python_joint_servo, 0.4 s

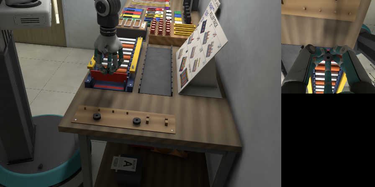R joints 49 29 116 -1 35 -158, 371 -356 924, 0 -1 -100, -34 94 -1, 23, tips 0 -19 145, 18 -5 145, 12 16 146, -11 15 145, -18 -7 146. Torso joints 728. Base. Camera 221 -1242 1425, 26 78 -56, 96 -27 6
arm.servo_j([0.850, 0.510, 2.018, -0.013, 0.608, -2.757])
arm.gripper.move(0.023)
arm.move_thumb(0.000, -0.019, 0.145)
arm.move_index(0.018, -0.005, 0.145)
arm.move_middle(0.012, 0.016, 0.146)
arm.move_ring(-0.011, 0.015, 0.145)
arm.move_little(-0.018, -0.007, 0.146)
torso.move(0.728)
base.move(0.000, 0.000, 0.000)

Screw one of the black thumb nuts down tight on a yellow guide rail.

arm.servo_j([0.650, 0.405, 2.206, -0.010, 0.534, -2.860])
arm.gripper.move(0.008)
arm.move_thumb(0.000, -0.005, 0.138)
arm.move_index(-0.003, 0.000, 0.133)
arm.move_middle(-0.002, -0.002, 0.133)
arm.move_ring(0.001, -0.001, 0.133)
arm.move_little(0.002, 0.002, 0.133)
